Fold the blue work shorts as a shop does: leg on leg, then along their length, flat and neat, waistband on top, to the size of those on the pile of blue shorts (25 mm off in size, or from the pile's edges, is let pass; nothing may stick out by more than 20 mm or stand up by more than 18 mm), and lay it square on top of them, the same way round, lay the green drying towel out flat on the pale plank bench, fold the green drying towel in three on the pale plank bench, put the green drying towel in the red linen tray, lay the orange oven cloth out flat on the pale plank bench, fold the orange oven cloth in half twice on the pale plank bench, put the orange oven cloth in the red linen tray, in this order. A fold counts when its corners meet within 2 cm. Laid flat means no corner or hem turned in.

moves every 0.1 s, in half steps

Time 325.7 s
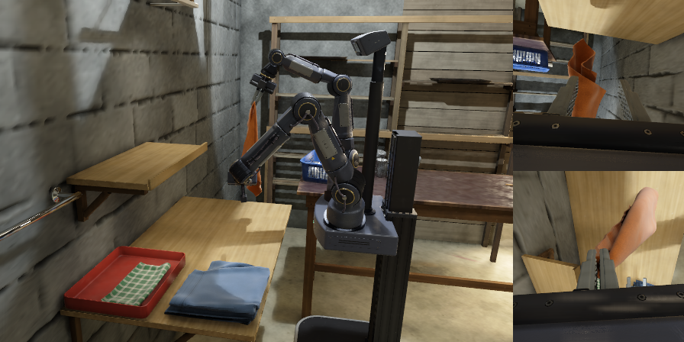C516 R495554707459591507590542485003e592530710 L487626645500547588400500499050e541541589

hold
hold
hold
hold
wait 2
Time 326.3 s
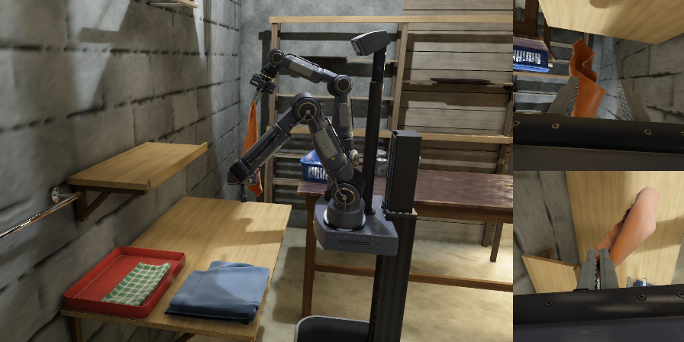C516 R495554707459591507590542485003e592530710 L487626645500547588400500499050e541541589

hold
hold
hold
hold
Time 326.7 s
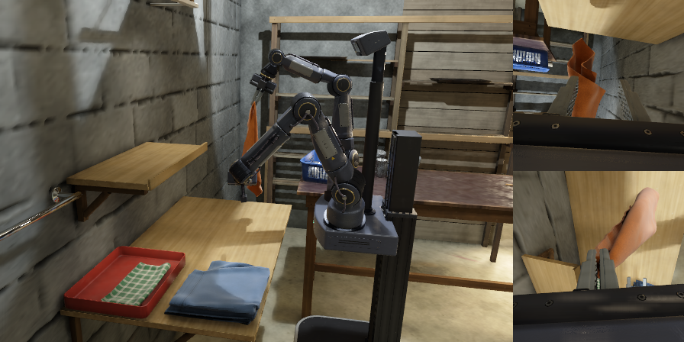C516 R495554707459591507590542485003e592530710 L487626645500547588400500499050e541541589

hold
hold
hold
hold
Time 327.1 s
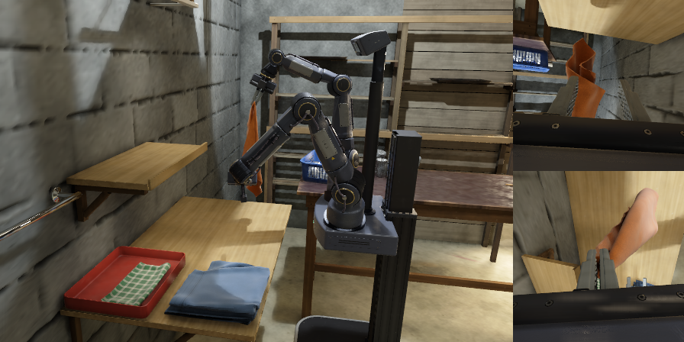C516 R495554707459591507590542485003e592530710 L487626645500547588400500499050e541541589

hold
hold
hold
hold
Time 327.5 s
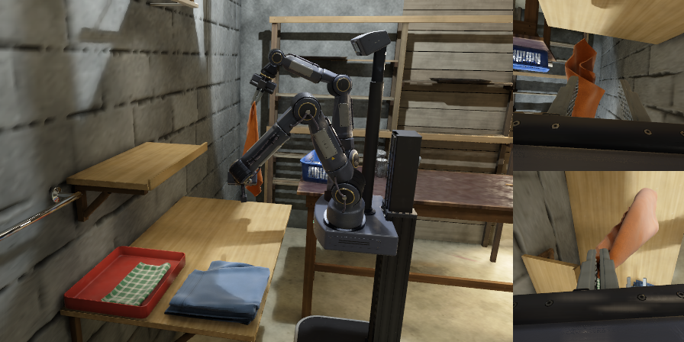C516 R495554707459591507590542485003e592530710 L487626645500547588400500499050e541541589

hold
hold
hold
hold
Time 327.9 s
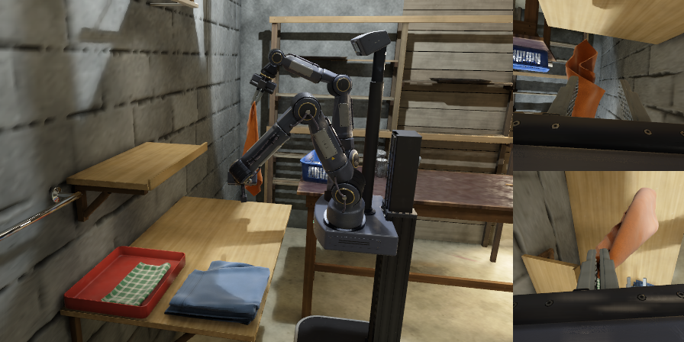C516 R495554707459591507590542485003e592530710 L487626645500547588400500499050e541541589

hold
hold
hold
hold
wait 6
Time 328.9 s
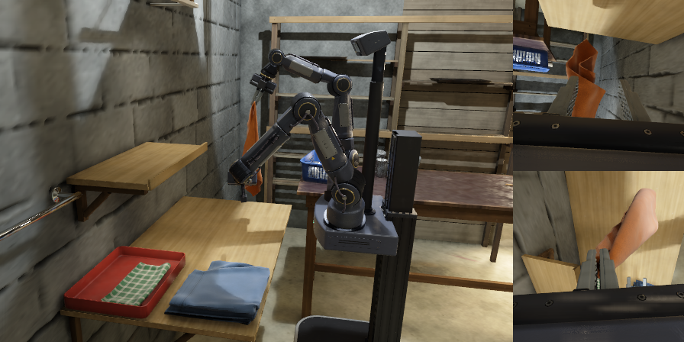C516 R495554707459591507590542485003e592530710 L487626645500547588400500499050e541541589

hold
hold
hold
hold
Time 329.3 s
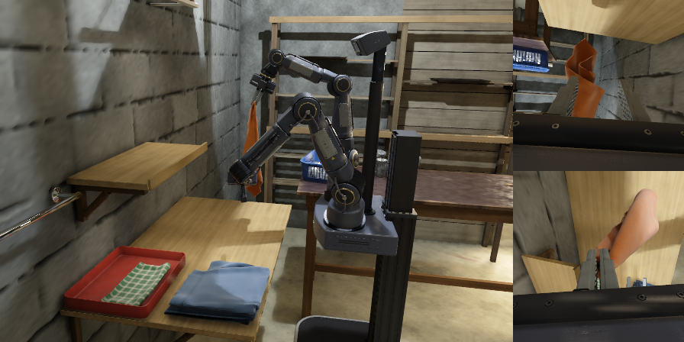C516 R495554707459591507590542485003e592530710 L487626645500547588400500499050e541541589

hold
hold
hold
hold
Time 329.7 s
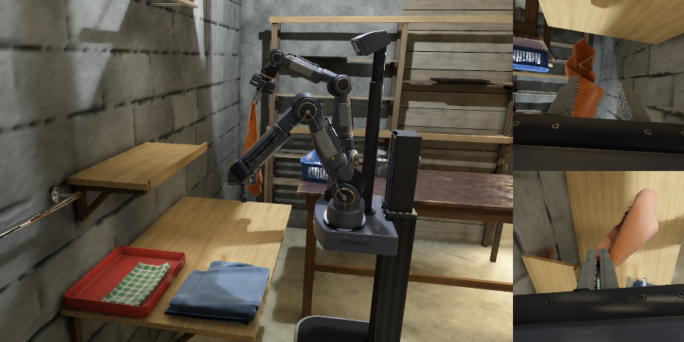C516 R495554707459591507590542485003e592530710 L487626645500547588400500499050e541541589

hold
hold
hold
hold
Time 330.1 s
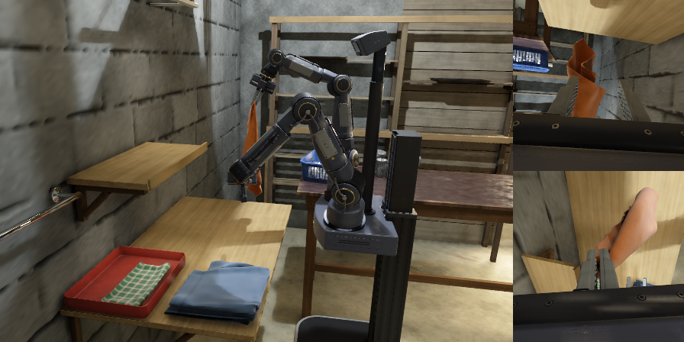C516 R495554707459591507590542485003e592530710 L487626645500547588400500499050e541541589

hold
hold
hold
hold
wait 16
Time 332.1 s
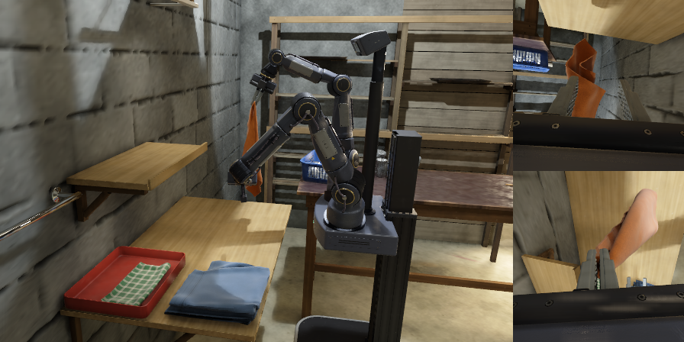C516 R495554707459591507590542485003e592530710 L487626645500547588400500499050e541541589

hold
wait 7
R503498500501498502500 L502498503
R502498499501494502500 L504498505501502502500
R502498499500490500500 L503496508503504500500
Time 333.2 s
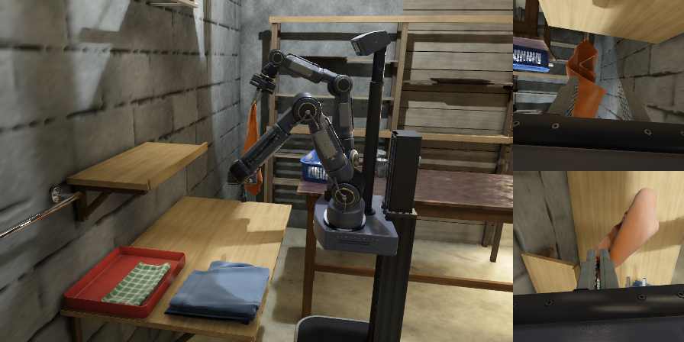C516 R495554706458590507590543487003e593530710 L487626645500547588400500500050e541541589

R503498500500486500500 L503496510
R503498500500482500500 L504494512502506499500
R503498500498480501500 L507494515
R500498500498480501500 L505494516503506500500
